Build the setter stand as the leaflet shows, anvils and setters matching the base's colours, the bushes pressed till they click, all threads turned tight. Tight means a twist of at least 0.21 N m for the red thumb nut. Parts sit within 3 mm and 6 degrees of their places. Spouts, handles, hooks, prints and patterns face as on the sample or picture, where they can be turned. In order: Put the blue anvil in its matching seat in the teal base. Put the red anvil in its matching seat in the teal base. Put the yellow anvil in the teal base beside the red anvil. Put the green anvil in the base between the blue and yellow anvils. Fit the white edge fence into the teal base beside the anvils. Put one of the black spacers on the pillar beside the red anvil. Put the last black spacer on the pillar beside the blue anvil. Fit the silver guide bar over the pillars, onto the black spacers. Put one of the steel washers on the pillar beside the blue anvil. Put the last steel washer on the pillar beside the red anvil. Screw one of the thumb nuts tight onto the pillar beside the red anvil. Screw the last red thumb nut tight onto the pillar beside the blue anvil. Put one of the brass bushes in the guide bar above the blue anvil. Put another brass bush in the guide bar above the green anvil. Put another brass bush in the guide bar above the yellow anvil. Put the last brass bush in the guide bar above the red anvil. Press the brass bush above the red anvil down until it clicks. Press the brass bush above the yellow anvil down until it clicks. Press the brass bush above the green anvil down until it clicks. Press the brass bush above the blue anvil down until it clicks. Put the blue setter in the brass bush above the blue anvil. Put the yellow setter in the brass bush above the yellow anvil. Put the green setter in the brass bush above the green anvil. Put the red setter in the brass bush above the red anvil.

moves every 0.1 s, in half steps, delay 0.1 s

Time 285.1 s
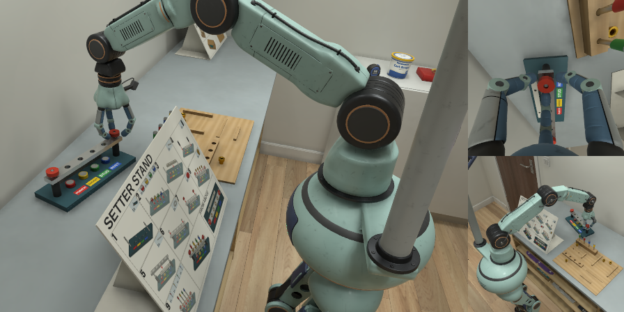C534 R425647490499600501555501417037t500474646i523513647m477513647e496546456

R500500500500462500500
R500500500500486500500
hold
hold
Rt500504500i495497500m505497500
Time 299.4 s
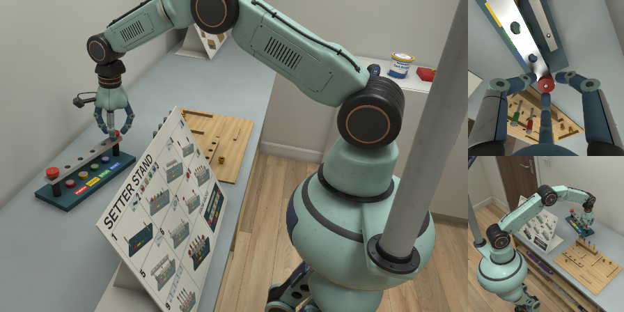C534 R425648490499600501477498597036t500474647i523513647m477513646e496545456

R500500500500394500500
R500500500500394500500
R500500500500396500500
R500500500502396499500
R500500500502396499500
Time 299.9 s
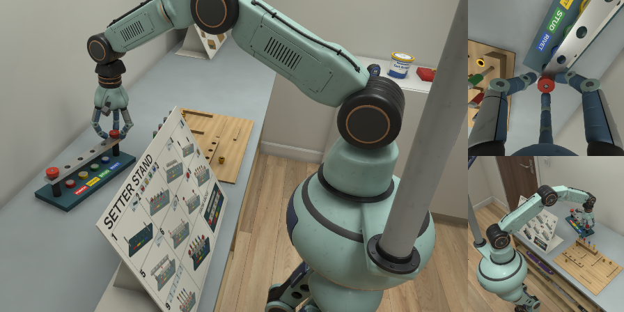C534 R425648490498600501406498533036t500474647i523513647m477513646e496546456

R500500500499394498500
R500500500499394498500
R500500500500394500500
R500500500500396500500
R500500500502394499500
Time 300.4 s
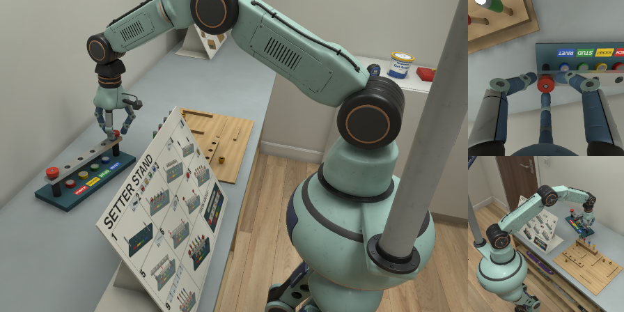C534 R425648490499600501422499438036t500474647i523513647m477513646e496546456

R500500500502396499500
R500500500500394500500
R500500500500396500500
R500500500500412500500
R500500500500432500500
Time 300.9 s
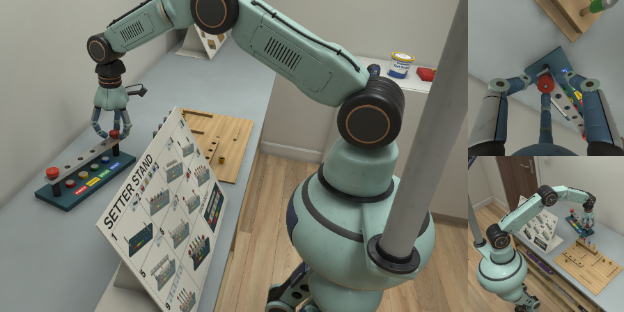C534 R425648490499600501508501400036t500474647i523513647m477513646e496546456

R500500500500462500500
hold
hold
Rt500506500i495497500m504498501
hold
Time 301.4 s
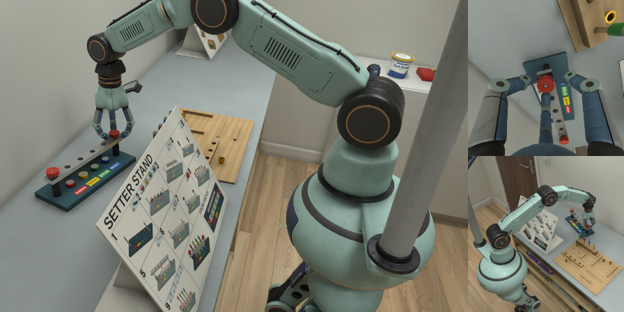C534 R425648490499600501531501405036t500474647i523513647m477513646e496546456

R500500500500504500500t500506500i495497500m504498500
R500500500500510500500t500502500i496498500m506497500
R500500500500526500500t500506498i494496497m507496497
R500500500500546500500t500512494i485492492m514491492
R500500500500570500500t500517491i480489488m519489488
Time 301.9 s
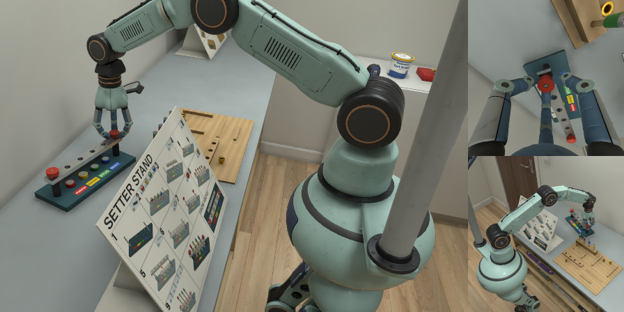C534 R425648490499600501517501401025t500479647i518509647m482511647e496546456

R500500500500586500500t500513493i484492491m514491491
R502498499500592500500t500513494i483491491m515491492
R502498499500594500500t500514494i482490490m516490491
R500498500500594500500t500516492i481489488m519489489
R500498500500594500500t500518491i479488486m521488487
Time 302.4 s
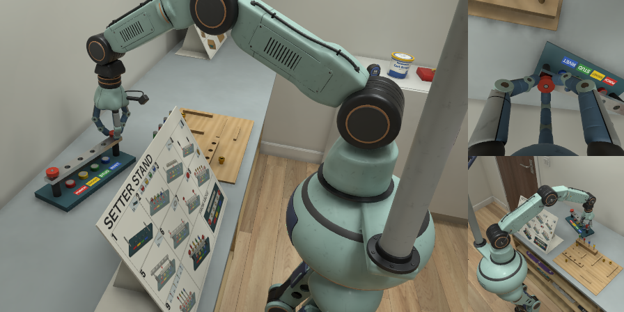C534 R425648490499600501439500421023t500481646i517509646m483510646e496546456

R500498500501596502500
R500498500501594502500i479488487
R500498500498592501500m520489488
R500498500498594501500
R500498500500594500500
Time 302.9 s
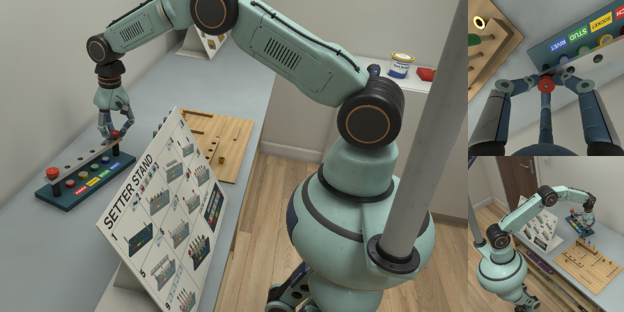C534 R425648490499600501400499499023t500481646i517509646m483510646e496546456

R500498500501592502500
R500498500501588502500
R500498500500582500500
R500498500500574500500
R500498500501568502500
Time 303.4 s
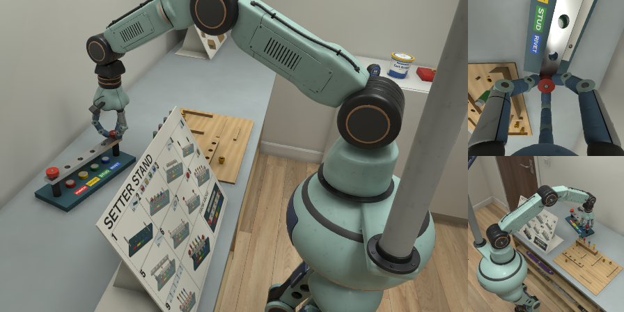C534 R425648490499600501432499573023t500481646i517509646m483510646e496546456

R500498500501562502500
R500498500498558501500
R500498500498554501500
R500498500500550500500m518487488
R498498501500544500500
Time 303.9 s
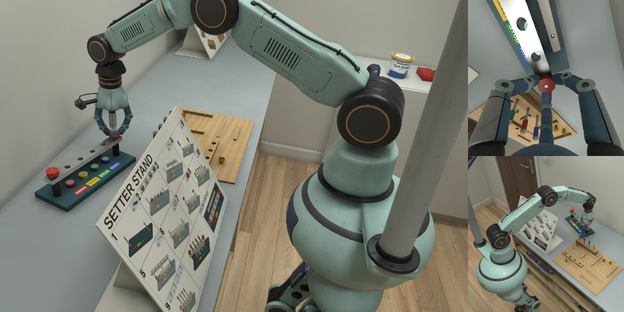C534 R426648490499600500482499598023t500481646i518508646m484511646e496546456

R498498501500542500500
R498498501501542502500i476490487m517486489
R498498501501542502500
R498498501500542500500
R498498501500542500500
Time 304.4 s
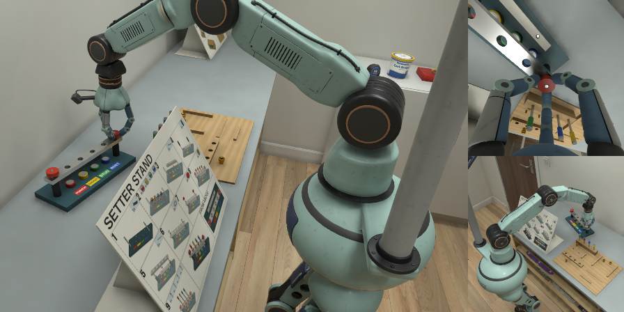C534 R426648490499600501522500598023t500481646i518508646m485511645e496546456

R498498501500542500500i475491486m516484489
R500498500500542500500t501517491i476493487m516482488
R502498499500542500500
R502496499500540500500t501517492i476497488m515479488
R502496499500528500500t501516492i474499487m513477488
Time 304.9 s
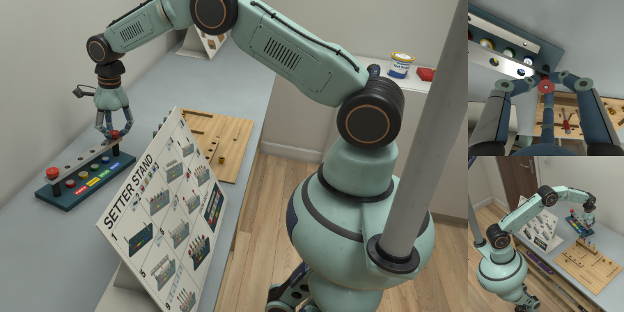C534 R425648490499600501557500582022t500482646i518503645m486514645e496546456

R502498499500516500500
R502498499500510500500t501516492i474501487m512476488
Rt501516492i473501487m512475488
hold
Rt501516492i473502487m512474487
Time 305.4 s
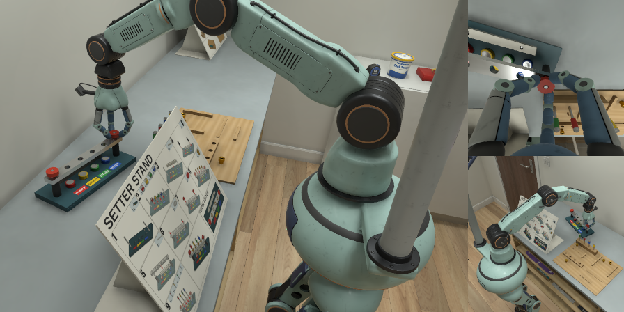C534 R425648490499600500566500575022t500482646i518504645m486514646e496546456

hold
Rt501516492i472503487m512474487
R502498499500504500500
R504498498500516500500t501516492i472503487
R504498498500530500500
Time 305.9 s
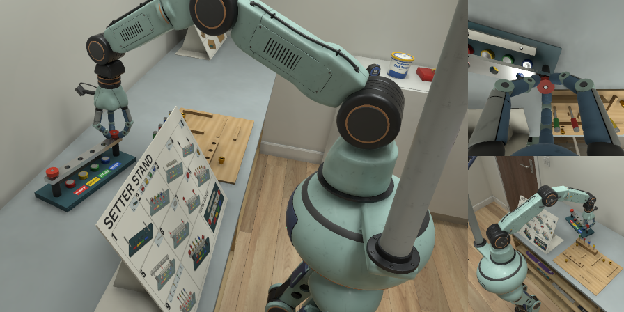C534 R425648490499600501568500573022t500482646i517505645m483511646e496546456

R504498498500536500500
R504496498500538500500
R504498498500538500500
R504498498500538500500t501516492i472503486m515476486
R504498498500538500500
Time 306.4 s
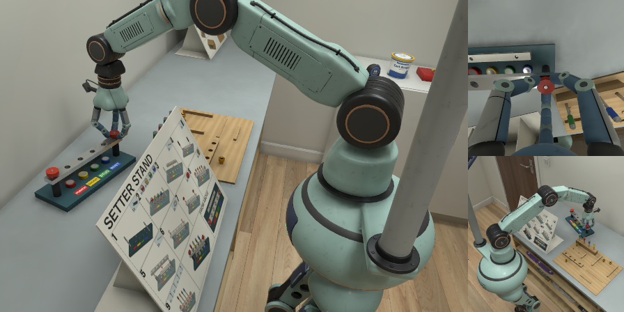C534 R425648490499600501588501548022t500482646i517505645m482510646e496546456

R504498498500536500500t501516492
R503498497500528500500t501516492
R503498497500518500500t501516492
R503498497500512500500t501516492
Rt501516492
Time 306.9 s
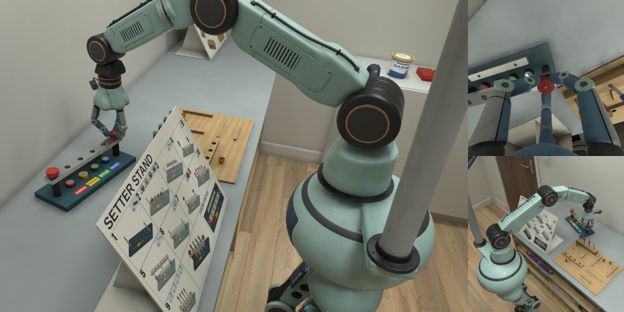C534 R425648490498600501597501526022t500482646i517505645m482511646e496546456

Rt501516492
Rt501516492
Rt501516492
Rt501516492
R501498497500506500500t501516492
R501498497500520500500t501516492i472504487
R503498497500534500500t501516492
R503498497500540500500t501516493
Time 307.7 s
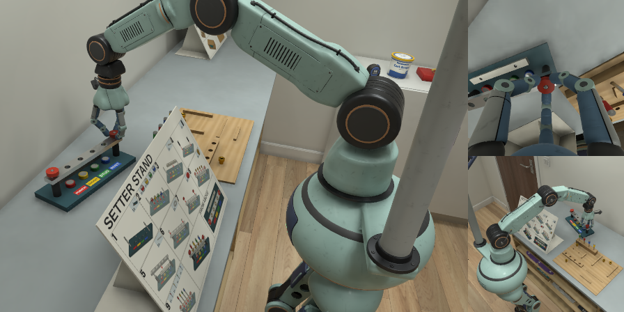C534 R425648490498600501598501519022t500482646i517505645m482511646e496546456

R503498497500540500500t501516493
R503498497500532500500t501516492
R501498497499520498500t501516492
Rt502516492
R504498498500506500500t502516492
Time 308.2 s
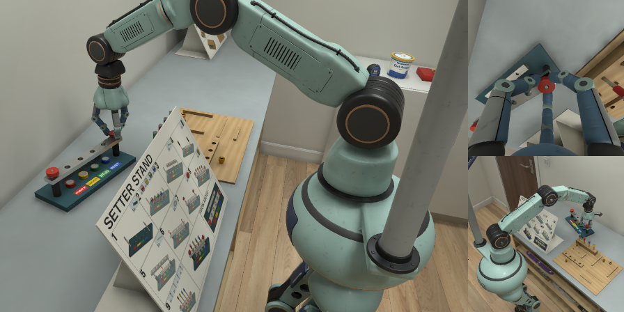C534 R425648490498600501600502492023t500482646i518503645m484513646e496546456

Rt502516492
Rt502516492
Rt502516492
Rt502516492
Rt501512494i477503490m514480489
Rt500504499i493500498m504494498
R504498498500502500500t500499500i501501500m499500500
R502498499500498500500t500497500i502503500m496501500
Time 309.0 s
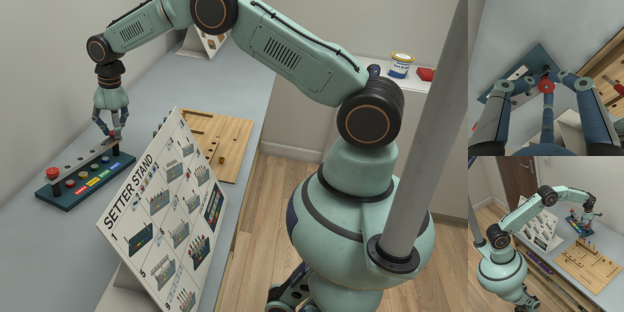C534 R425648490499600501599501490024t500481646i520501645m485515646e496546456

R502498499500492500500t500496499i503504500m494501500
R502500499500476500500t500495499i504507500m493500500
R500500500500456500500t500495500i504508500m496499500
R500500500499434498500t500497501i501508501
R500500500501418497500i499505501m499498501
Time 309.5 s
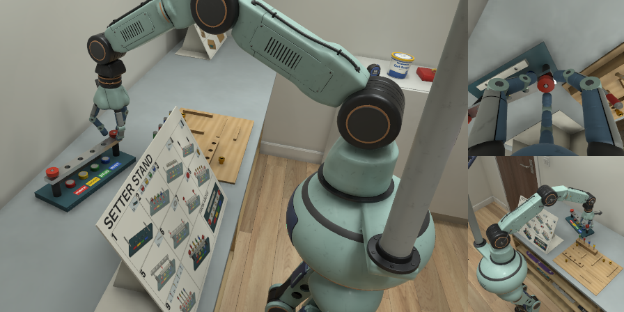C534 R425648490499600501599501516037t500474646i525509646m478515646e496545456

R500500500500412500500
R500500500500410500500m500499500
R500500500500412500500
R500500500500414500500
R500500500500422500500
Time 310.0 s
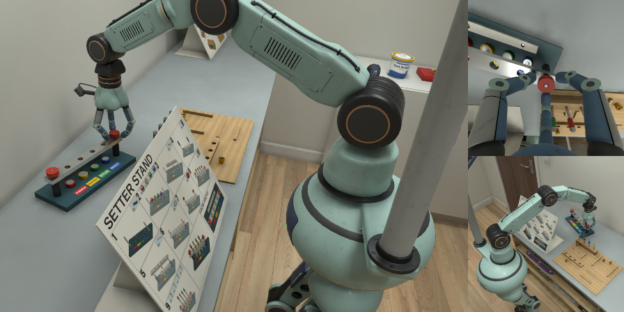C534 R425648490499600501555500584037t500473647i523513646m477513646e496546456

R500500500500434500500
R500500500500462500500
hold
R500500500500498500500
hold
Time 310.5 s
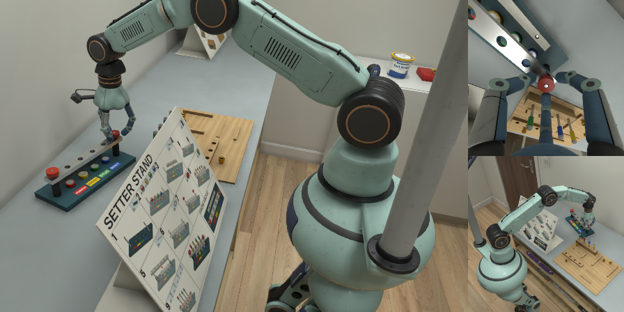C534 R425648490499600501518499598037t500473647i523513646m477513646e496546456

hold
R500488500
R501476502
R505464506500494500500
R512458516500484500500
R520462533500476500500
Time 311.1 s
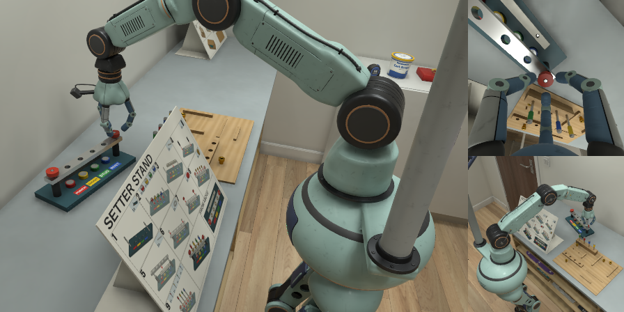C534 R426643490499600501516499599037t500473647i523513646m477513646e498543456

R529472548499470498500
R534484555499466498500
R535492556500466500500
R536498558500466500500
R536500558500466500500
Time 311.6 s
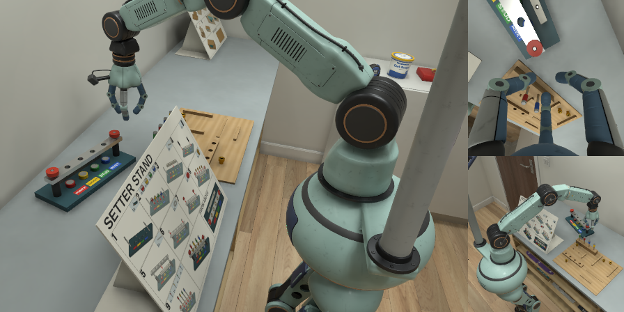C534 R434637503499600501488499599037t500473647i523513646m477513646e503539461

R535504556500466500500
R538506557499466498500
R538508557499466498500
R536508558500466500500
R535508556500468500500
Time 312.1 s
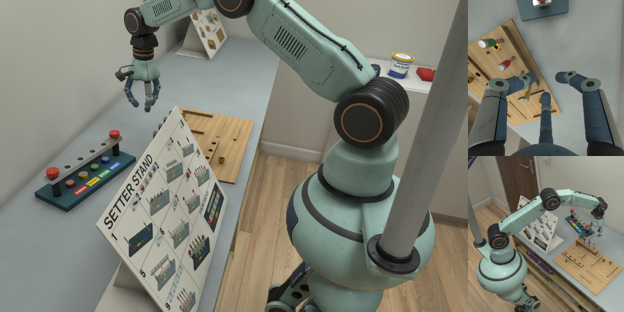C534 R443637518499600500459500591037t500473647i523513646m477513646e507540470

R535510556500466500500
R535512556500466500500
R536512558502466499500
R535514556502466499500
R535516556500466500500
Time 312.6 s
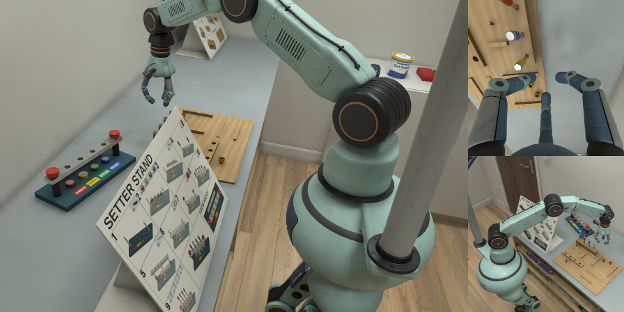C534 R454641535500600500430500571037t500473647i523513646m477513646e512545478

R534518555500468500500
R534520555500468500500
R534524555500466500500
R533528553500466500500
R528534546502466499500
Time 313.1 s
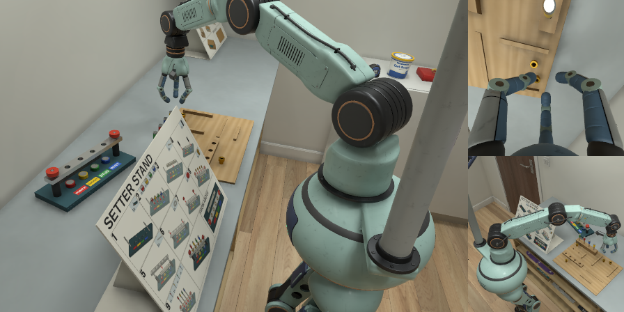C534 R464646551500600499411500545037t500473647i523513646m477513646e516555487

R526538541502466499500
R515538528500474500500
R509536514501482502500
R503530505
R501522502
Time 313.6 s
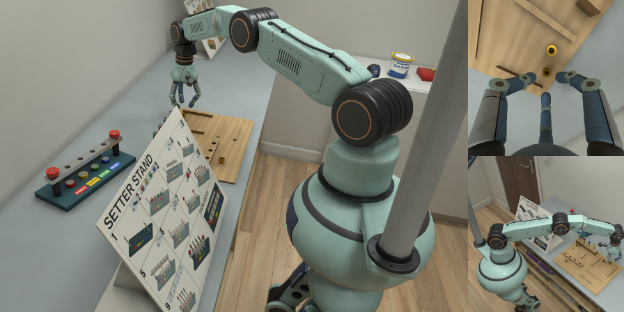C534 R469656560500600500402500519037t500473647i523513646m477513646e519567493

R500516500500500500500
R499512498
hold
R500502500
hold
